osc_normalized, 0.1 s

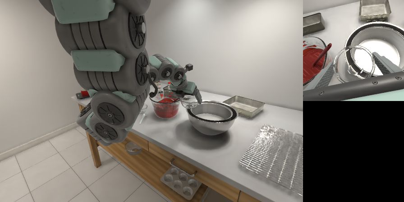R 636 124 1071, 68 4 -73, 6 -100 0, 100. Base. Camera -40 -237 1391, 67 63 -40, 67 -74 -5

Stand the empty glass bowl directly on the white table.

[-0.030, 0.042, 0.002, 0.000, 0.000, 0.000, -0.65, 0.000, 0.000, 0.000]
